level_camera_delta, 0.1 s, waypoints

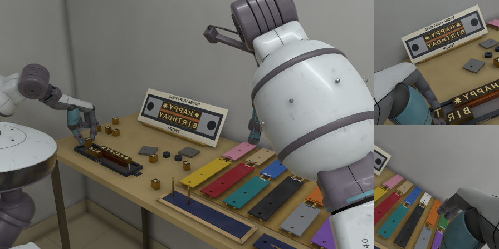R 176 275 670, 0 100 0, 64 0 77, 119, tips 21 -14 152, 30 130 154, 6 130 155. L -335 502 1098, 16 98 -9, -58 2 -81, 8, tips 21 -38 153, 23 -77 154, 9 -55 80. Base. Camera 562, 0 38 92, 100 -1 0

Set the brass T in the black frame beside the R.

R500500500 L500499500500499500492t501489497i501510497m500500500 B500500500
